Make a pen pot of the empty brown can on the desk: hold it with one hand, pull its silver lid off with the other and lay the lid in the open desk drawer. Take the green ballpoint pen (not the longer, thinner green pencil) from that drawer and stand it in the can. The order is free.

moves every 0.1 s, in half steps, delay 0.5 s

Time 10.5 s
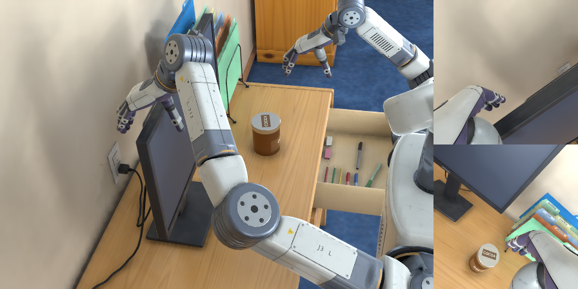C542 R543741584500600500404500526096t515488623i521606624m504606625r487607622l472604602e626748573 L448698485500600500597500474096t515512623i521394624m504394625r487393622l472396602e493690409

hold
Rt500499499i500502499
Rt500492497i500509496m500505498r500503499
Rt498485492i500516491m500513492r500510495l499505497
Rt499480487i500522485m500519487r500516490l499511492
Rt500483487i500515488m500518486r500517488l498518484
Rt500490491i500511489m500513490l499514487
Rt501496495r500507493
Rr500506495l499504495
Rt501500500i500499501m500498501r500502498l500501499
R496504498t500508507i500487510m500487510r500488509l502489511 L500480500
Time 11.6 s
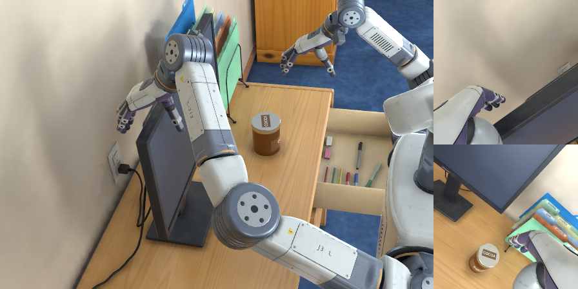C542 R543741584500600500404500526096t514468611i521624613m504624614r487621613l471615595e626748573 L448698485500600500597500474096t515512623i521394624m504394625r487393622l472396602e493690409

R490508493500502500500t500512510r500487510 L500452500
R483514488t500512509i500487509m500488509r500488509 L509426499e540454528
R478518484500502500500t500509506i500495504m500495504 L522418501502500501500e550440526
R473522482500504500500i500496503m500496503r500496502 L548434499504500500500e540444493
R468524478500504500500t500503502m500497502 L585468495507500499500e512464457
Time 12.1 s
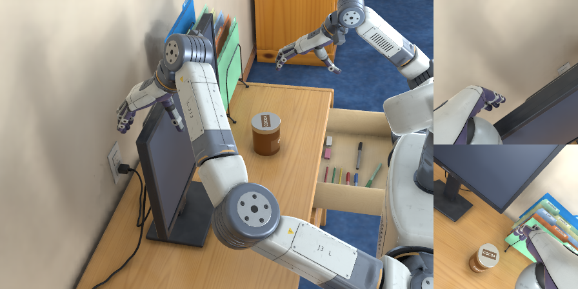C542 R543741584500600500404500526096t515466608i521627610m504627611r487627608l470621588e626748573 L448697485500600500597500474096t515512623i521394624m504394625r487393622l472396602e494689409

R466524477500504500500i500497502 L606496491510500498500e491486435
R465526476500504500500t500510502i500490503m500494501 L612506492512500497500e495484435
R467526479500504500500t500498499i500499500m500499500 L609520499516500494500e497486442
R469526480499504502500t500499499i500502499m500501500 L605540510518500493500e489500450
R467526479499504502500 L582566522524502491500e475524463
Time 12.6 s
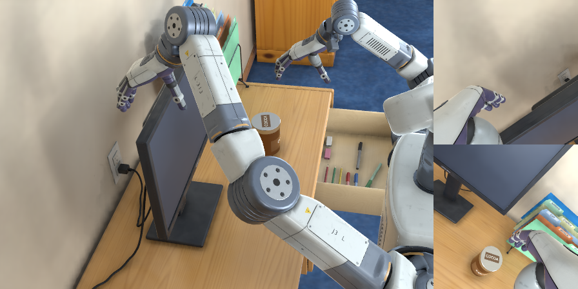C542 R537746580500600500404501529096t515479619i521614620m504614621r487614617l472612597e626747574 L458681485501600503597500474096t515512623i521394624m504394625r487393622l472396602e502677410

R466528479500504500500 L553588534528502490500
R464528478500504500500 L528602540531502489500
R466526479502504501500 L514604543531500489500
R468526478502504501500 L510606543529500488500e452580495
R468526478500504500500 L509608545530502491500
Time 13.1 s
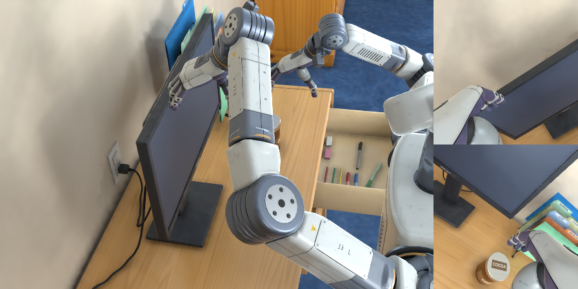C542 R529752575500600500405500532096t515481619i521612621m504613622r487614617l472612597e624743575 L482687486503599515597501474096t515512623i521394624m504394625r487393622l472396602e499677396

R467526479499506502500 L507608544530502491500
R466526479 L506610546530502491500
R467526479500504500500 L507608544530500491500
R466526479500504500500 L507608544530500491500e478588506
R467526479500504500500 L507608544530500491500e482592505
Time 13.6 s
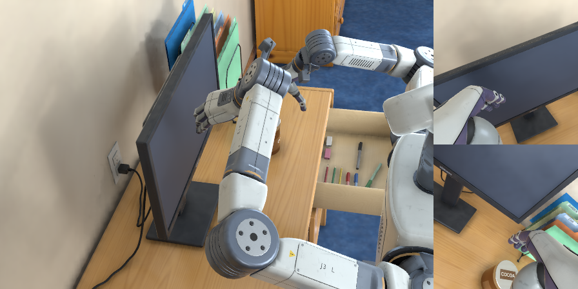C542 R521759570500600500407500536096t515481619i521613620m504613622r487614617l472612597e620738577 L489712497512591540596499473096t515512623i521394624m504394625r487393622l472396602e488695393

R468526478500504500500 L507608544530500491500e486604507
R468526478500504500500 L506608546530502491500
R466526479500506500500 L502608546530500491500e502620516
R467524479 L499608548530500491500e511622516
R469524480499504502500 L494606550529500493500e522626516
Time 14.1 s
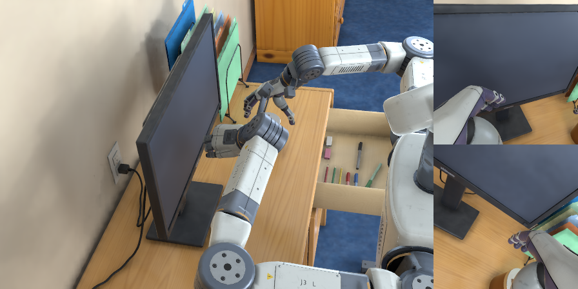C542 R512766564500600500408500539096t515481619i521613620m504613622r487614617l472612597e613730579 L491739510518577562596500472096t515512623i521394624m504394625r487393622l472396602e481717394

R473522482 L489606552527500492500e531626518
R475520483500504500500e463470499 L484604552527500492500e541622520
R478518486e466470498 L478602551525500493500e549616523
R481514488e471474496 L474596550524498495500e557608529
R484510491500502500500e477478497 L477580544519498495500
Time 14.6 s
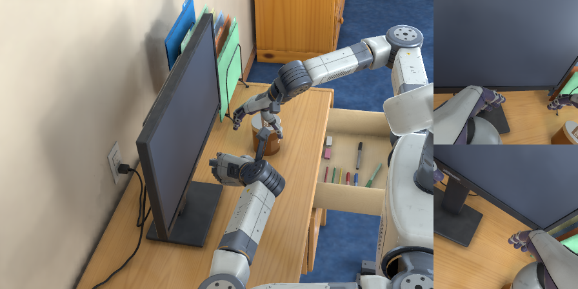C542 R504772559501600500410501543096t515481619i521613620m504613622r487614617l472612597e602722581 L492765522524556579596499471096t515512623i521394624m504394625r487393622l472396602e482747398

R490508493e482480497 L481560533515498496500
R493506495 L487538520510498498500
hold
hold
hold
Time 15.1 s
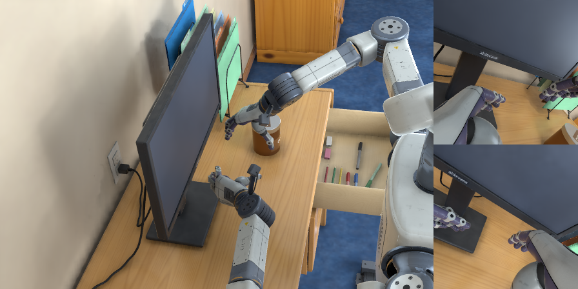C542 R498777555500600500411500545096t515481619i521613620m504613622r487614617l472612597e594715580 L488790536528536589595500470096t515512623i521394624m504394625r487393622l472396602e494774404

hold
hold
hold
B500495496
B500482488
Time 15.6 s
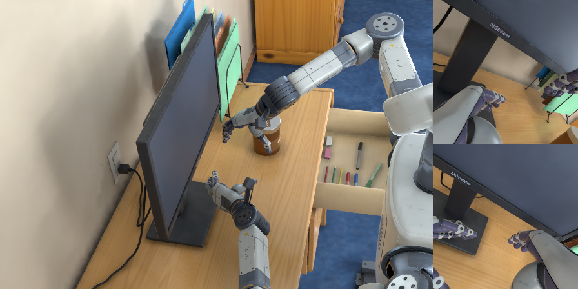C542 R497778554500600500411500545096t515481619i521613620m504613622r487614617l472612597e592714580 L486796540528531591596500471096t515512623i521394624m504394625r487393622l472396602e499780407

B500466477
R502504510499500502500 B501453468
B502447463
B503450465
L499500497 B504460472
B503475482
hold
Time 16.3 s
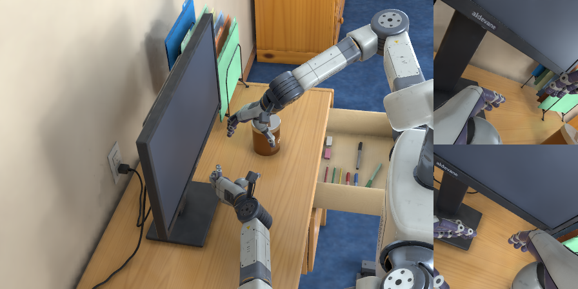C542 R504777566501600500413500549096t515481619i521613620m504613622r487614617l472612597e604714591 L492796552532531590594500467096t515512623i521394624m504394625r487393622l472396602e500780424

hold
hold
hold
hold
hold
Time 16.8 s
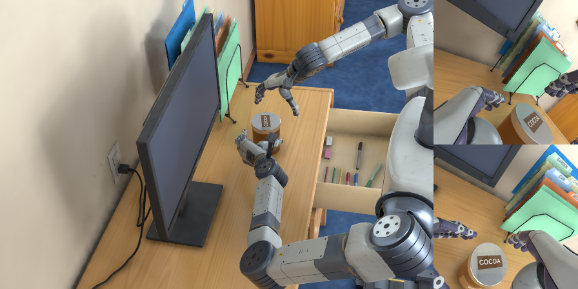C542 R522778597500600499418500558096t515481619i521613620m504613622r487614617l472612597e621714608 L510797584540531586590500457096t515512623i521394624m504394625r487393622l472396602e503780450

hold
hold
R483514502 L498516514
R465530507e455474498 L498534531
R456542511e439468496 L503538542
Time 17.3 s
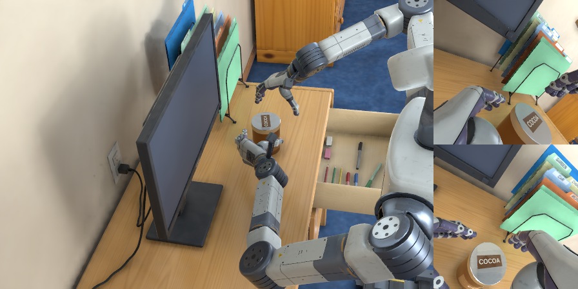C542 R522778595500600500418500558096t515481619i521613620m504613622r487614617l472612597e620714607 L509797583540531586591500458096t515512623i521394624m504394625r487393622l472396602e503780449

R456544509e438468494 L507532543
R472546505e448478494 L515522543
R489546501e466492497 L520516541
R498540501e478496498 L519512536
R500534500e478492496 L514512531
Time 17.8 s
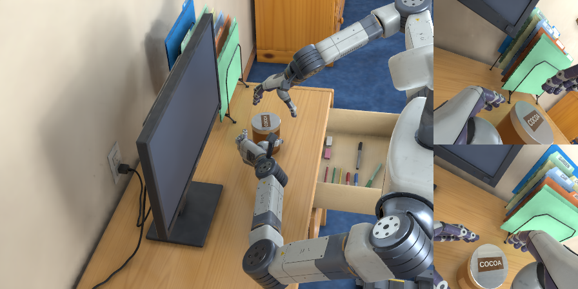C542 R517782596500600500418500557096t515481619i521613620m504613622r487614617l472612597e613710607 L509801587540531586590500457096t515512623i521394624m504394625r487393622l472396602e507782454

R500518500e486492496 L505506518
R500506500e496498499
Re502500501
L502500501
hold
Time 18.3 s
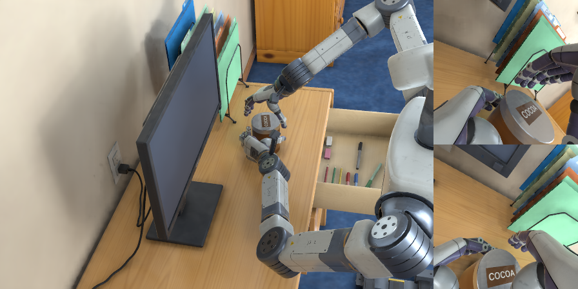C542 R512793597500600500418500558096t515481619i521613620m504613622r487614617l472612597e603706606 L513806597541531586590500457096t515512623i521394624m504394625r487393622l472396602e515783464

Rt500504503i500495503m500494503r500497502l500490506 Lt500496501i500505501m500505500r500505500l500503502
hold
Rt500505503i500494503r500497502l500493505 Li500507501m500505500r500505500l500503502
Rt500506503i500494503m500495502r500496502l500499501 Lt500493500i500506500m500505500r500505500l500504502
Rt500507502i500495502m500495501r500496502 Li500505500m500505500r500505500
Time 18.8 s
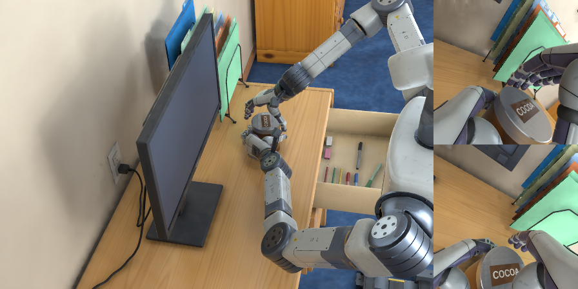C542 R512795597500600500418500557096t515481619i521613620m504613622r487614617l472612597e603706605 L513806599540531586591500458096t515512623i521394624m504394625r487393622l472396602e516783465

Rt500506502l500499501 Lt500494500i500499500m500505500r500505500l500503502
Rt500507502i500498501m500495500r500497501 Lt500501500m500505500r500505500
Rt500502501i500493501m500495500r500494501 Lm500505500r500505500l500502501
Ri500494500m500495500r500493501l500496502 Lt500489501i500507501m500502500r500501500l500505502
Ri500501500m500495500r500494500l500496502 Lt501470500i500515501m500506500r500504500
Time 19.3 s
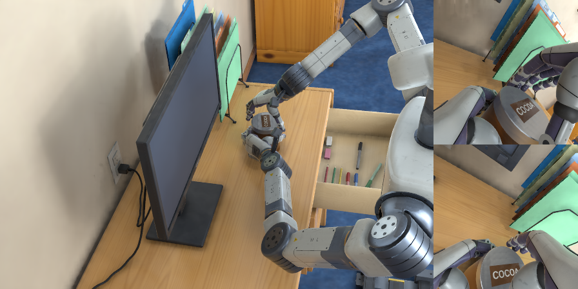C542 R512794597500600500418500558096t515489623i521604625m504604625r488608621l472603603e603706605 L513806599540531586591500458086t515504624i521404625m504402625r488402622l472401605e516783465

Rt500499500m500495500r500495500l500496502 Lt502453496i499523501m500509500r500505500l500502501
Rt500515503i500495501m500496500r500495500 Lt503452494i499523501m500513500r500508501
Rt501533504i499483504m500491500r500497500 Lt502452493i499523500m500514499r500508501l500501500
Rt501548502i499477504m500487500 Ll500503501
Rm500486500 Ll500501500
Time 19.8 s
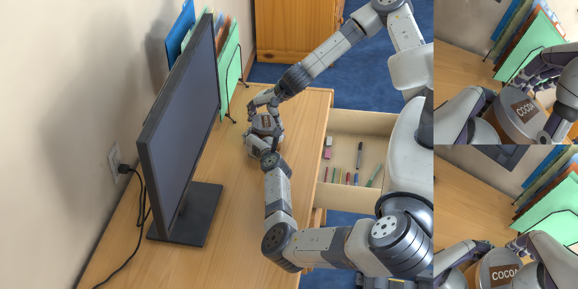C542 R512794597500600500418500558095t515489623i521600626m504599625r488600622l472598606e603706606 L513806599540531586590500457083t515502624i521405626m504405625r488404621l472408608e516783465

Ri499476503m500484500r500499500l500499500 Ll500499500
R500500500
R500494500t501544500i499475503
R499486502r500493501
R500478500 Ll500502501
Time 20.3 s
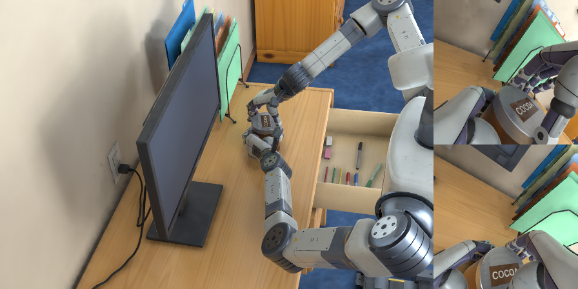C542 R512794597500600500418500557092t515494625i521601626m504599625r488596622l472596606e603706605 L513806599540531586591501457080t516500624i520405625m504405625r487405622l472408608e517784465

R500470500
R500468500
R500466500
R500468500
R500476500
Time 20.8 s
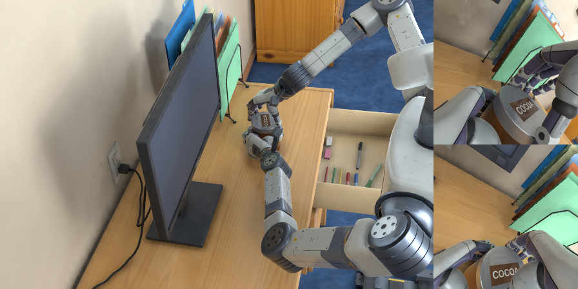C542 R512792597500600500418500557091t516494625i521600626m504600625r487595622l473592608e603705605 L513806599540531586591501457080t516500624i520405625m504405625r487405622l472408608e516783465

hold
Lt500454493i500524500m501515499
hold
hold
R527482507t499543500m501483499r501495500
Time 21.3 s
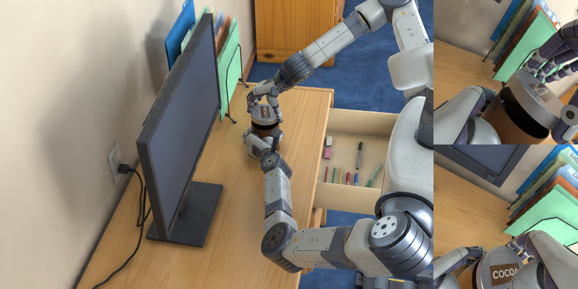C542 R512784597500600500418500558090t516494625i521600626m504599625r487594622l473592608e606702604 L513806598540531586591501458080t516500624i520405625m504405625r487405622l472408608e516783465

R557468518500502500500
R588486526500506500500
R602516530500510500500
R598538528498510499500
R589542524498510499500
R587546521500510500500e602694459
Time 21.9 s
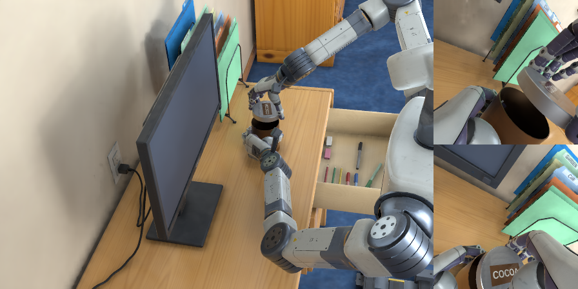C542 R517781599500600500419500558090t515494625i521600626m504599625r487594622l473592608e614703605 L513806598540531586591500457080t516501624i521406625m504405625r487405622l472408608e516783465

R597550526501512498500e595690430
R607552533501514498500e591658409
R606550531501514498500e583620400
R606552531501514498500e577582401
R603550532501514498500e572554401
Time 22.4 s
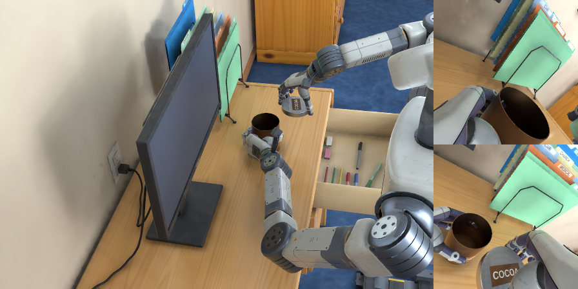C542 R541788605499600499424499565090t515494625i521600626m504599625r488594622l473592608e644740602 L513806599540531586591500458080t516501624i521406625m504405625r487405622l472408608e516783465

R605550533501514498500e565538404
R605550533500514500500e560524407 Lt499453493r501508500
R606552531500514500500e550522406
R604550530500514500500e533530407
R602554530501514498500e517546405
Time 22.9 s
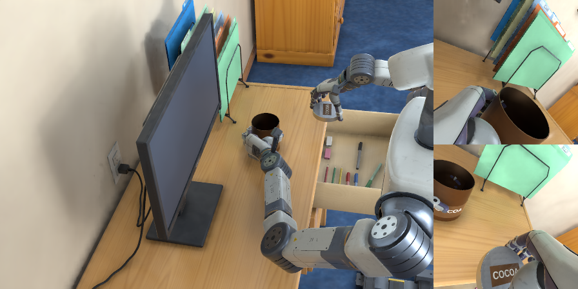C542 R568801613500600500432500573090t515494625i521600626m504599625r488594622l473592608e665769578 L513806598540531586591500457080t516501624i521406625m504405625r487405622l472408608e516783465

R598560528501514498500e510538418
R588570526500514500500
R581582524500514500500
R559598518500512500500
R532608511502512499500
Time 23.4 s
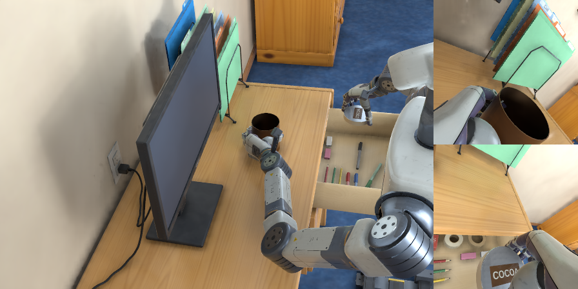C542 R595814621500600499442500581090t515494625i521600626m504599625r488594622l473593608e676777553 L513806599540531586591500458080t515501624i521406625m504405625r488405621l472408608e516783465

R512612503502510501500 L500500500
R502610501500508500500
R500592500i499478503m500483500
R498570499
R500544500
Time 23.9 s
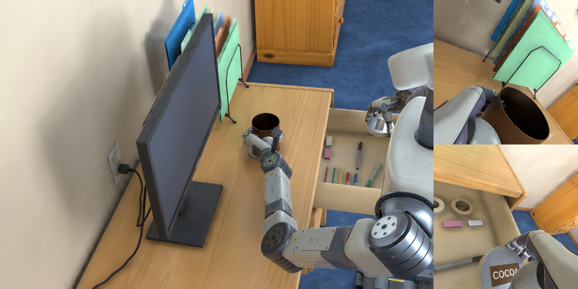C542 R613836627500600500451500587090t515494625i521600626m504599625r488594622l473593608e675783541 L513806599540531586591500458080t515501624i521406625m504405625r488405621l472408608e516783465

hold
R500502500
hold
hold
R500502500t500542501
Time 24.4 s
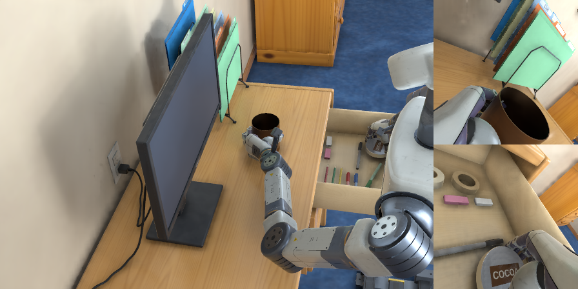C542 R613857626500600499454501589091t515494625i521600626m504599625r488594622l473593608e669791538 L513806599540531586591500458080t515501624i521406625m504405625r488405621l472408608e516783465

R500506500
R500510500
R500512500
R500512500
R500500500
Lt501453493r501509501
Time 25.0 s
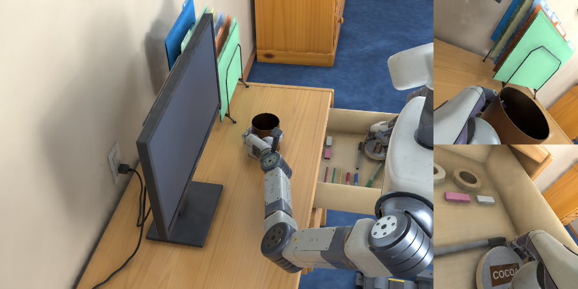C542 R613858626500600500454500589091t515494625i521600626m504599625r488594622l473594608e668791538 L513806598540531586591500458080t515501624i521406625m504405625r488405621l472408608e516783465

hold
hold
hold
hold
Rt500532502i499484502m501487500r500496500
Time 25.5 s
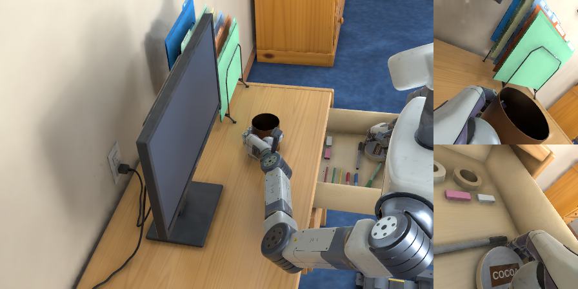C542 R613859626500600500454500589091t515494625i521600626m504599625r488594622l473594608e668791538 L513806598540531586591500458080t515501624i521406625m504405625r488405621l472408608e516783465

Rt500511502i500495501m500496500r500499500l500501500
Rt500499500i500501500m500501500r500501500
Rt500497499i500503499m500503500r500504500l500503499
Rt500496498i500504498m500505500r500505500l500504498
Rt500494497i500509496m500511498r500512498l500510494
Rt500494497i500513494m500511498r500511498l500509495
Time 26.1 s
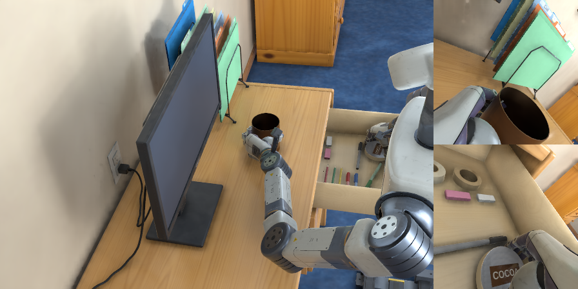C542 R613859627500600500454500589091t515493624i521600626m504599625r487594622l473594607e668791538 L513806598540531586591500458080t515501624i521406625m504405625r488405621l472408608e516783465

Rt500496498i500509496m500506499r500509499
R500496500t500499500i500503498m501500500
R501480498m500498500l499504498
R501462498l499504498 Lt502454494i500524501r500508501l499500500
R500448500
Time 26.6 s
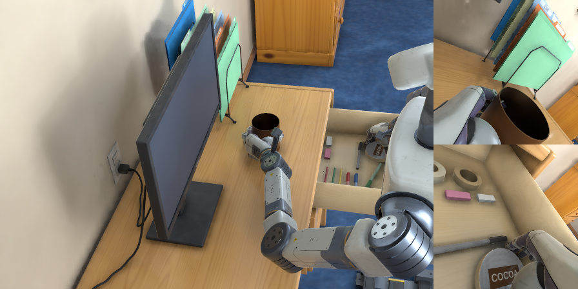C542 R613859627500600500454500589096t515485621i521608623m504611624r487607620l473602604e668791538 L513806598540531586591500458080t515501624i521406625m504405625r488405621l472408608e516783465

R500446500l499502498
R500462500i501504498 Lm500514499l501499500
Rl499503498
Lr500507500l501502501
hold
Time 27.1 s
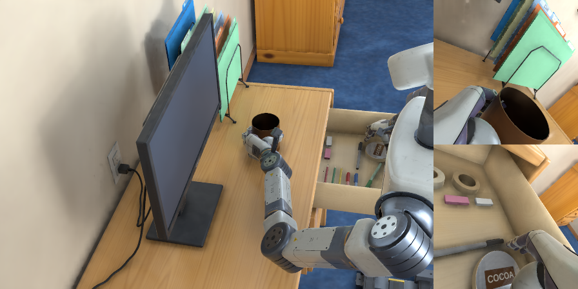C542 R613852626500600500454500589096t515485621i520605624m504609624r487609620l472606601e670789538 L513806598540531586591500458081t515501624i521406625m504405625r488405622l472408608e516783465

Ri500504498
Rm500499500
Rt500501500i498503498m500485500r500493501 Lr501508501l500499500
Rt500502501i496502499m501453488r500461497l502479507
Rt500502501i495501499m502440465r502435472l505446500 Ll500502501
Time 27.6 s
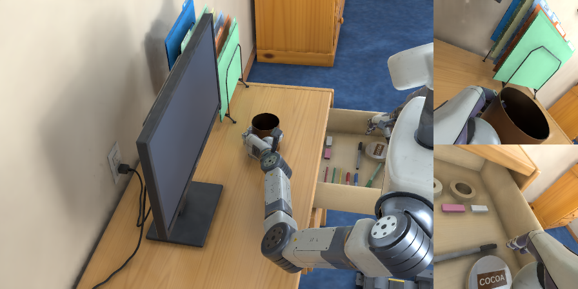C542 R613848626500600500454500589096t515485621i521605624m504609624r487609620l472608600e671788539 L513806598540531586591500458081t515501624i521405626m504405625r487405621l472408608e516783465

Rt500502501m502454455r503443452l507433473
Rm502479467r503469451l505454455
Rr501493474l503483460
Rm500498493r500499493l500499481
Rr500500495l501500495
Rr500501497l500500498
Rm500500498r500501497
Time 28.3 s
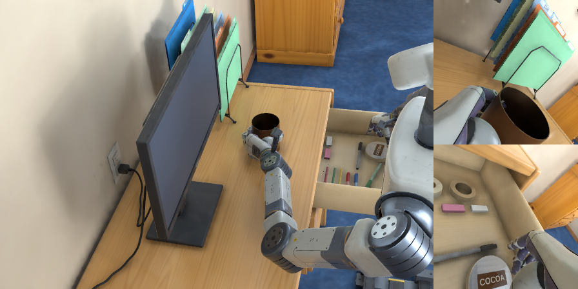C542 R613848626500600500454500589072t515487623i516603625m506547586r489542586l478545590e671788538 L513806598540531586591500458081t516501624i521406626m504405625r488405622l472409608e516783465

Rr500500499
Ll500501500
hold
Ll500499500
hold
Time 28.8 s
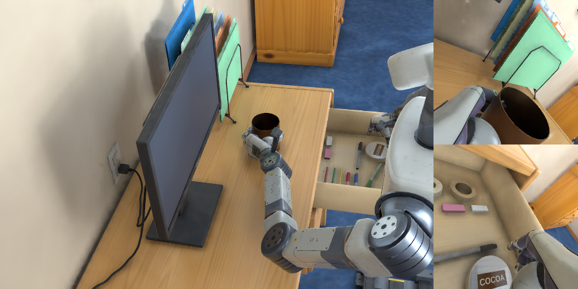C542 R613848626500600500454500589070t515488623i516602625m506544575r490541567l478539560e671788538 L513806598540531586591500458081t516501624i521406626m504405625r488405622l472409608e516783465

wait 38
Lr500507500
hold
hold
hold
hold
hold
hold
hold
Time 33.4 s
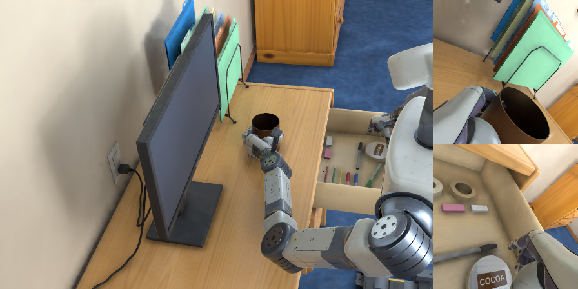C542 R613848626500600500454500589071t515488623i516604624m506544574r490540566l478539560e671788539 L513806598540531586591500458081t516501624i521405626m504405625r488405621l472407608e516783465

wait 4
R487500470502490501500t500518502i499488501
R475500437502478501500
R464500410502466501500t500516501i500488500
R461498400502462501500t500511500i500490500
R458500395500460500500t500512500i500489500
R458502393499460502500t500514500i500488500
R461510400499462502500t500511500i500489500
R466520412501468502500t500509500i500488500
R478532444500480500500t500508500i500488500
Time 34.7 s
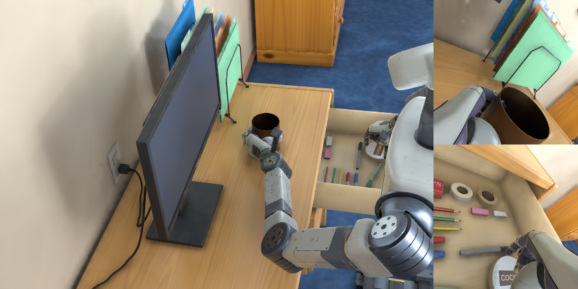C542 R607848611500600501437499578045t515507625i515589625m506544574r490540566l478539560e676784532 L513806598540531586591500458081t516501624i521405626m504405625r488405621l472407608e516783465

R490540475500490500500t500503499i500494499
R499530498t501517495i502482495m500500498r500500497l501501498
Rt500503499i500495499m500500501r500500499l501500500
Rt501515496i502485496m500500498r500500498l501500498
Rt500494502i499507502m500500501r500500501l500500501
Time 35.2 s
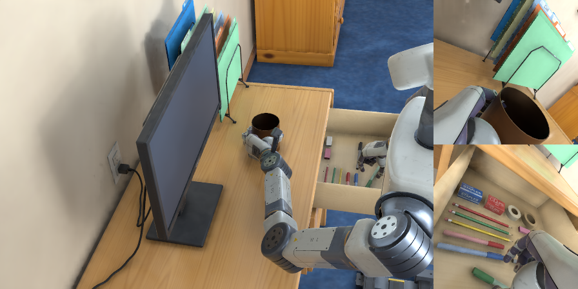C542 R598851588499600502418498557019t515523625i515571626m506544574r490540566l478539560e680779527 L513806598540531586591500458081t516501624i521405626m504405625r488405621l472407608e516783465

Rt500504499i500496499m500500499r500500499l500500499
R498502501499498502500t499492503i498510503m500500502r500500501l500500501
R495504503498494501500m500500501r500500501l500500501
R493506502498492499500i499507502
R495510503500494500500
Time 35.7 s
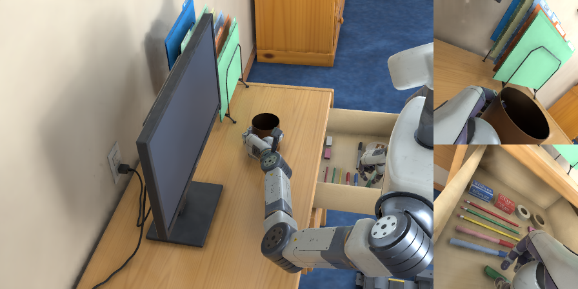C542 R598855588499600502417498555000t516536622i517556622m506544573r490540565l479539558e680780527 L513806598540531586591500458081t516501624i521405626m504405625r488405621l472407608e516783465

R498512499t500499500
R500512500
R500512500
R500512500
R500512500
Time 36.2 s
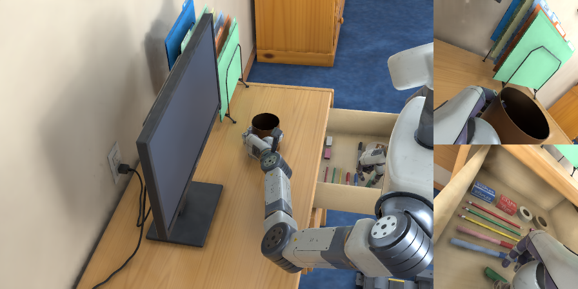C542 R596856588498600501415498552012t515528625i515566625m506544574r490540566l479539560e680779531 L513806599540531586591500458081t516501624i521405626m504405625r488405621l472407608e516783465

R500500500
hold
hold
hold
hold
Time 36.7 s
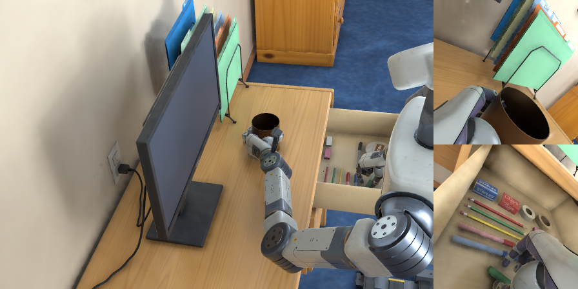C542 R596859588498600501414498552013t515527624i515566626m506544574r490540566l479539560e679780532 L513806598540531586591500458081t516501624i521405626m504405625r488405621l472407608e516783465

hold
Rt501502500i500498500
Rt500505500i500495500
Ri500494500
Rt500505500i501494500
Rt500505500i501494500 Lt500455494m501514500r500508501
Rt500505500i501494500
Rt500505500i500494500
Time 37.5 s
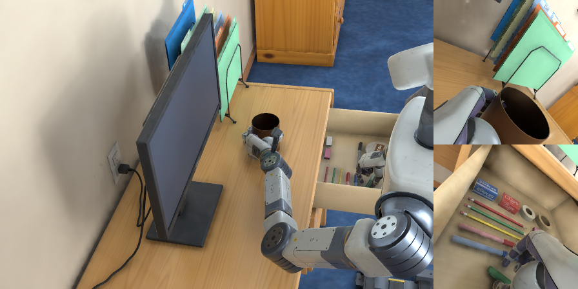C542 R596859588498600501414498552011t515528624i515565626m506544574r490540566l479539560e679780532 L513806598540531586591500458081t516501624i521405626m504405625r488405621l472407608e516783465

Rt500502499i500497499
Rt501506498i501494497m500500499r500500499l500500499
R500502500t501507498i502493497m500500497r500500497l501500497
R500502500t501508498i501492498
Ri501493498m500500497r500500497
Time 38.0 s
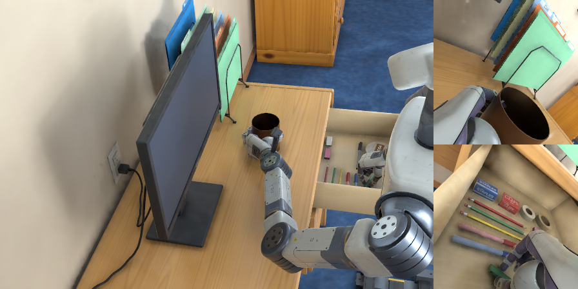C542 R596859588498600501414498552001t515534625i516557626m506544574r490540566l479539560e679780532 L513806598540531586591500458081t515501624i521405626m504405625r487405622l472407608e516783465

R500504500m500500497r500500497l500500498
Rm500500497l500500498
R500502500
Rm500500497r500501498l500501498
hold
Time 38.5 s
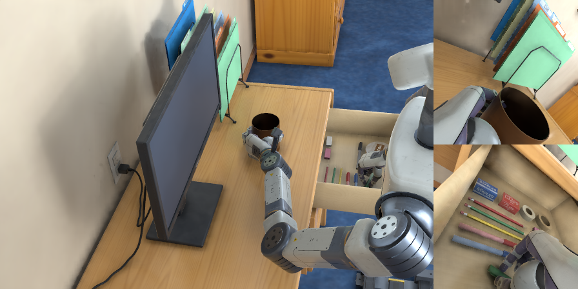C542 R596859588498600501414498552000t515535625i516556626m506544572r490540563l479539557e679780532 L513806598540531586591500458081t515501624i521405626m505405625r487405622l472407608e516783465

Lt502455493i499525500
Rm500500498r500501498l500501499
hold
R500500500
R500494500
R500484500
R500472500
R500464500
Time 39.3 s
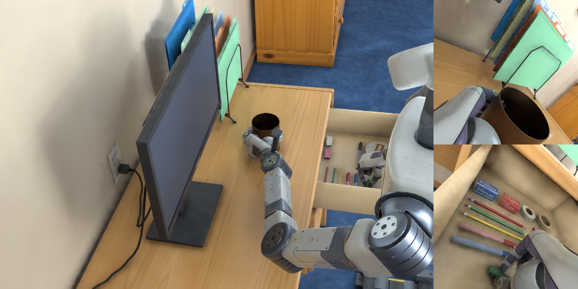C542 R596859588498600501414498552000t515535625i516556626m506544566r490541558l478541553e679780532 L513806598540531586591500458080t515500624i521405625m504405625r487405622l472407608e516783465

R500460500
R502464501
R500478500
hold
hold
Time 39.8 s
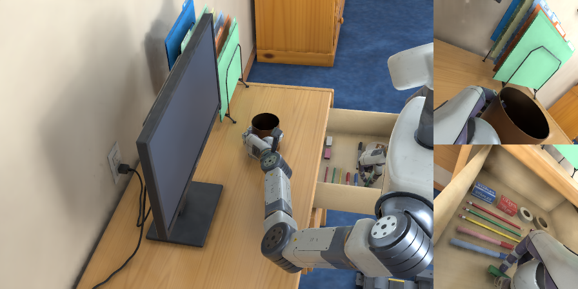C542 R596854588498600501414498552000t515535625i516556626m506544565r490542558l478541553e681778531 L513806598540531586591500458080t516500624i521405625m504405625r487405622l472407608e516783465

R500496500498500499500
R504468501493500502500e505492497
R506436502488500507500e509488488
R508408500483498510500e508490479
R508394500480498511500e500502477
